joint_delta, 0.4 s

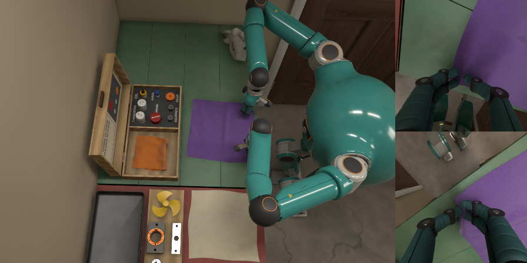R joints 120 69 -81 138 94 -81 38, 362 -128 783, 0 0 -100, 54 84 0, 0, tips 0 -5 142, 12 8 145, -12 7 145. L joints 126 59 -86 132 -85 79 27, 369 81 786, 0 0 -100, 30 -95 0, 7, tips 0 13 145, 12 -12 146, -12 -11 146. Torso joints 310. Base. Camera 620 637 2126, -3 -44 -90, -100 -1 4

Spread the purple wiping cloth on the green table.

R498509501508500501499523t500484503i500512502m500512501 L497508500508498499500517t500509501i500491500m500490501 B500500500
